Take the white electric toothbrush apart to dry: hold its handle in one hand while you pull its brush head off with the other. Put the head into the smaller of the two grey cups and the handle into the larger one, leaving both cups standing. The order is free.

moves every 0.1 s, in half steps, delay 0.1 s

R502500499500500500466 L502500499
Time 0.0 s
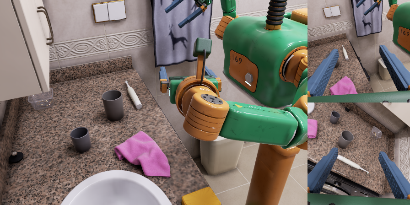C534 R514571494418552474450460577080e577587519 L513565380496519598600503503080e562570335

R499506502498504499500
R491516507494512493500
R486526508489520489500 L504500501
R482530509486526485500
R478534512486528485500
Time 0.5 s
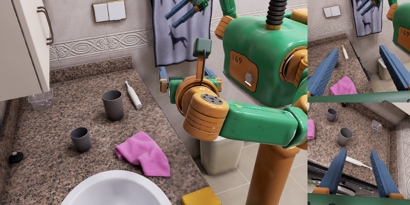C534 R510576495420557481458470586046e579587518 L513565380496519598600503503080e562570335

R477540513486530485500
R473542514483530484500
R471544514483530484500
R471546514483530484500
R471544514486530485500
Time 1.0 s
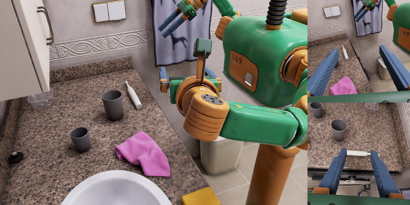C534 R501589499427568494484491598046e579583519 L513565380496519598600503503080e562570335

R471544514486530485500
R470544512483530484500e470482512
R468544513483532484500
R469544515486532485500
R470544512486530485500
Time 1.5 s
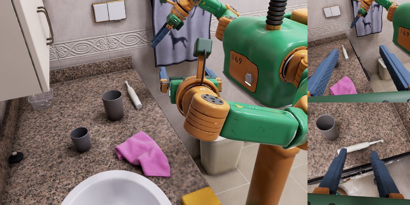C534 R493600503436577502509505599046e571577522 L513565380496519598600503503080e562570335

R470544512484530486500
R472544512484530486500
R472544512485530483500
R472544510485530483500
R472544510486530485500
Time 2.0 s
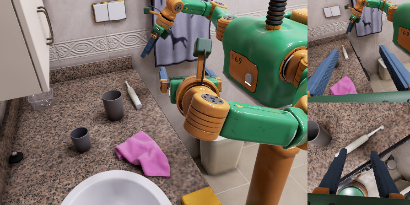C534 R484613506451587506538516591046e558573523 L513565380496519598600503503080e562570334

R472544510484530486500
R472544510484530486500
R471546508486530485500
R473546507486530485500
R475544507484530486500
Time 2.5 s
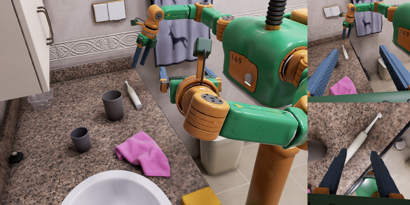C534 R475626509466594504564520574046e545573521 L513565380496519598600503503080e562570334

R478544504484532486500
R480540503486532485500
R484538502486530485500
R487536499486530485500
R491534498486530485500
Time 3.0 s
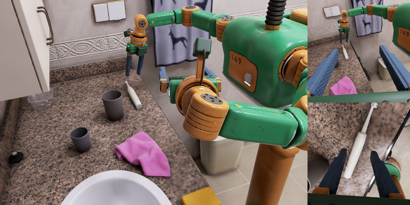C534 R470637510481598497585518549046e532575515 L513565380496519598600503503080e562570334

R493532498486526487500
R497530497489522489500
R499518496494514493500
R501506498498506499500
hold
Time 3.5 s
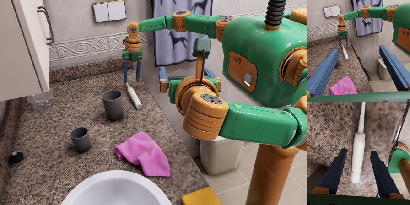C534 R468644510489599490593514533046e526578510 L513565380496519598600503503080e562570334

hold
hold
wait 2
R503498497
R505498496
hold
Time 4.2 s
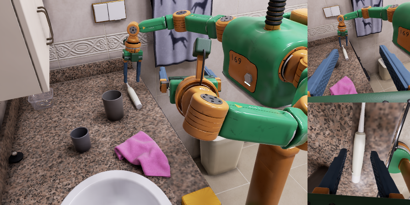C534 R468643509488599490593514533046e526578511 L513565380497519598600503503080e562570334

hold
R502502499
R498520501
R495538504
R494550502
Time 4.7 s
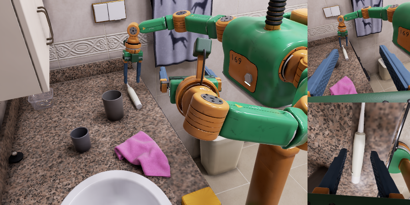C534 R468648510489599490593514533046e524580509 L513565380496519598600503503080e562570334

R496552495
R498544494
R499532496
R501516498
hold
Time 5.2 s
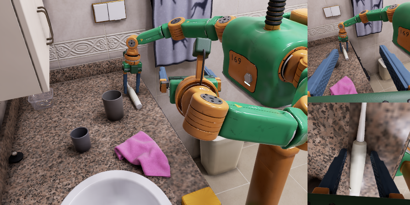C534 R466658509489599490593514533046e521584505 L513565380496519598600503503080e562570334

hold
R502500499500502500460
R502500499500502500460
R502500499500500500463
hold
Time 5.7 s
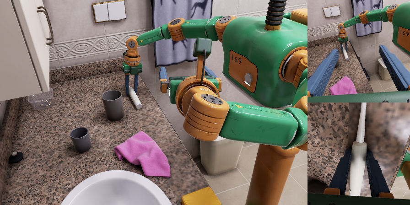C534 R466658509489599490594514532026e521584505 L513565380497519598600503503080e562570334

hold
hold
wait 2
R505476495
R505452486501498502500
R507436467500492506500
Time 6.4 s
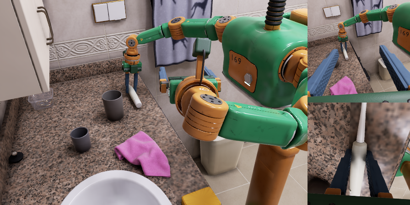C534 R466654508488599491593514533026e523582507 L513565380497519598600503503080e562570334

R513428449497488513500
R516426429495480518500
R516432415493476521500
R516442406494474522500
R516448402494472522500
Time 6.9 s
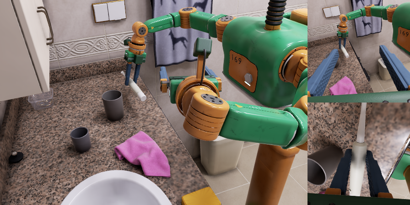C534 R469636489472595486582531548026e533576516 L513565380497519598600503503080e562570334

R516452402494472522500
R518456402494472522500
R520460399492472523500
R520462399492472523500 L502500499500498500460
R520462399494472524500e478496487 L495502504497492497460
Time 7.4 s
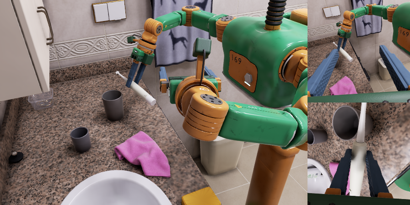C534 R473624463456586474558549565026e533575516 L513565380496519598600503503067e562570334

R518464402494472524500e472494483 L488506508492484492469e507496496
R520466401494472522500 L484508509488476487500e522496490
R521466403494472522500 L479508508486470485500
R521464405494472524500 L475508509486470485500
R520466407494472524500 L474508511485470483500
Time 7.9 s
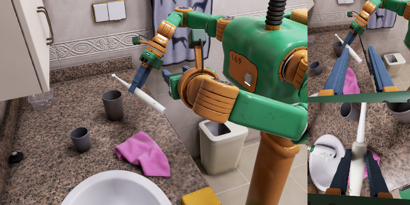C534 R477614434445572458524562575026e524574509 L506568383476533591596491528036e568568332

R520466407494472524500 L472508512485468483500
R520466407492472525500 L468508513486468485500
R519466412492474525500 L468508513486468485500
R520466414494472524500e466498451 L471510514485468483500
R521466419494472524500e472494452 L471510514485468483500
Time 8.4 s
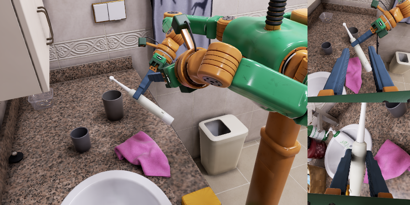C534 R481605410443557441490566574026e514574497 L497570386458551575581483556036e569563332

R519466426494472524500 L472510512485468483500
R516468437494472524500 L474512509485468483500
R514472446494474524500 L477512508484468486500
R512476455495474526500 L480512510484468486500
R513480463494474524500 L483514507485468483500
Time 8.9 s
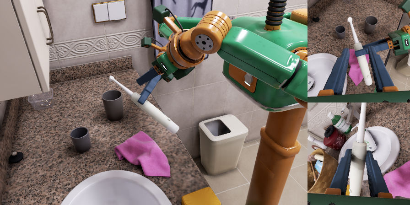C534 R484598395446543427460563567026e510575489 L491574388449566555560482578036e565554337

R511484472495478520500 L485516504485468483500
R509486479497482518500 L487516504486470485500
L490516503486474487500e486468531
R503498497499496502500 L494514502489480491500
L498506501495490495500
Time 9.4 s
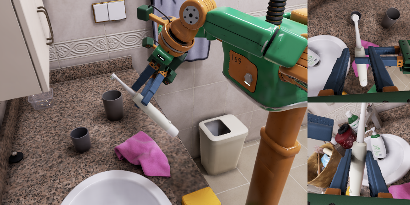C534 R485595390452535420445559559026e510576488 L486578389447579532536487592036e561545345

hold
hold
L504500501
hold
hold
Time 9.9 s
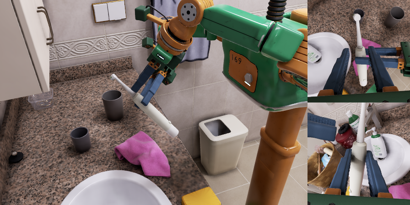C534 R485595390452535420445559559026e510576489 L486578389448579531535487593036e560545346

R503498503
hold
hold
hold
L490514509
L480528516
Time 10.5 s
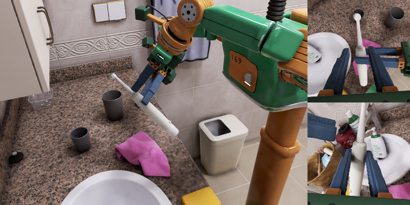C534 R485595390452535420445559559026e510576489 L485580390448579531535487593036e559545346

L476532517
L477530515
L485526513
L492518508
hold
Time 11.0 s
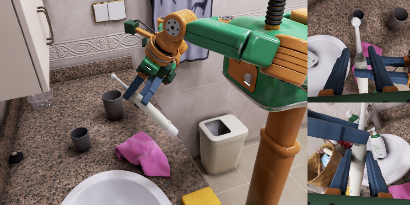C534 R485595390452535420445559559026e510576489 L479587394448580531535487593036e554548349

L502502499
L502500499
L502500499500500500464
hold
hold
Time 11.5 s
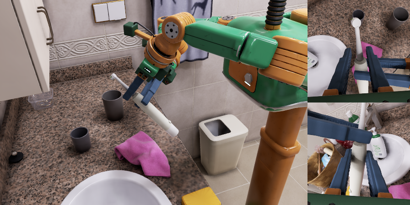C534 R485595390452535420445559559026e510576489 L479588394448579531535487593011e554548349

hold
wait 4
L506498500
hold
hold
hold
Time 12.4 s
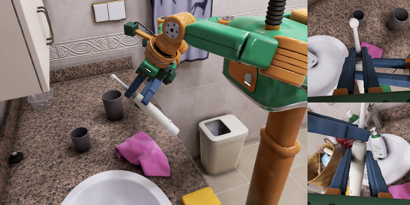C534 R485595390452535419444559559026e510576489 L479587394448579531535487593011e554548349

L499494502
L495488504
L488480503
L483476505
L483476505
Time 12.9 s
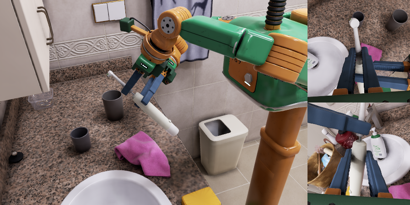C534 R485595390452535420445559559026e510576489 L476584394448580531535487593011e552547352

L483476505
L485478504
L488482503
L494490502
hold
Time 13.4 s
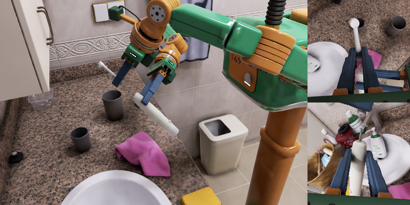C534 R485595390452535420445559559026e510576489 L472579395448580531535487593011e549547358

hold
hold
hold
R488500524504506505500 L504500501
R469500554508512512500e516492537
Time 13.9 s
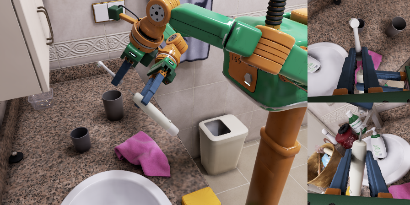C534 R483595394449535422445556562026e510576490 L472579395448579531535487593011e549547358

R457500576510518520500e525494547
R450498589511522524500e531498552
R446498596513522523500e538498556
R448500595515522523500
R458498580512520520500
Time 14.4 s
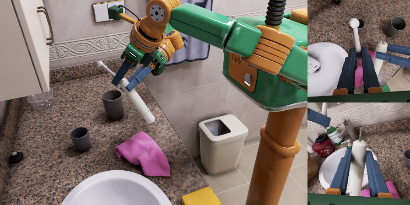C534 R470595416431531435447539575026e520575505 L472579396448579531535487593011e549547358

R470498562508516514500
R477498552508512512500
R478498548506512513500e524520518 Le497500503
R479498545505512511500e522534513
R483498544505510509500e524538510
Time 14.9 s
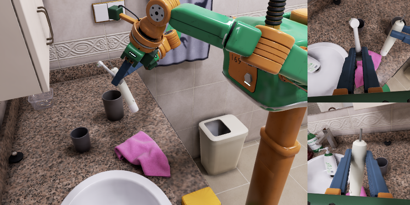C534 R463595431420526446452528583026e528579512 L472579395448580531535487593011e549547358

R485496542505510511500e524540510
R485496542503510512500e525540508
R483498544503510512500e526542505
R480498555506514513500e531554500
R477496568509518516500e540568495
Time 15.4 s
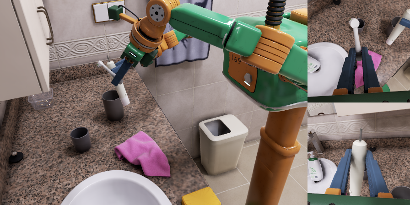C534 R457594445413519455458518589026e536590514 L472579395448579531535487593011e549547358

R476496577509520518500e544574488
R477498581510524522500e545590469
R480498576513524523500e542598449
R484498561512522520500e530580444
R489500542506516515500e518556452
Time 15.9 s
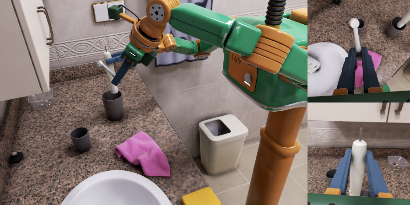C534 R451594464404506473473502596026e548611506 L472579396448580531535487593011e549547358

R495498520502508508500e508530471
R501498504e499510488
Re497502497
hold
hold
hold
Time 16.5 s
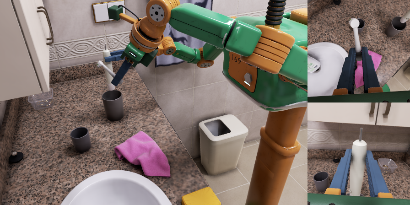C534 R451594466403505475475501597026e549615503 L472579395448580531535487593011e549547358

R503496497
hold
R503498497
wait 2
R504502499
R501520498e505516482
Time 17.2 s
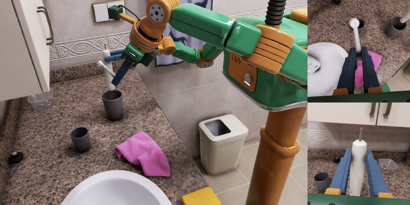C534 R451594465403504475475501597026e549615502 L472579395448580531535487593011e549547358

R498540499502502499500e512526470
R498562501e522528467
R502578501e530528465
R504582501501500498500e529524463
R504576501503502497500e520518467
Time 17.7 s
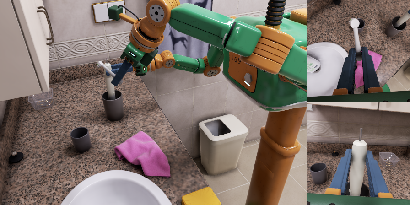C534 R450612465403505475475500597026e556623493 L472579395448580531535487593011e549547358

R504564499e513512478
R504552499e506508486
R504540501e504504491
R504528501
R504514499
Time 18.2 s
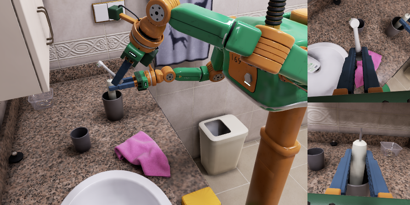C534 R450625465403506475475499597026e559625490 L472579395448580531535487593011e549547358

hold
R502498499
R502498499
R502498499500500500518
hold
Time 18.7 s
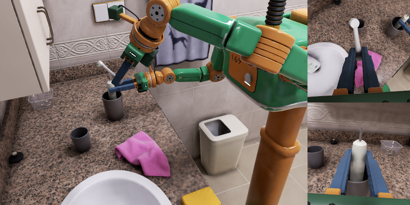C534 R450626465403506475475499597041e559625490 L472579395448580531535487593011e549547358

hold
hold
R506498498 L504502499
R516494500 L502514501502498499500
R529488500 L500526506504496501500
R538480494502498493500e526504491 L499536511508496500500
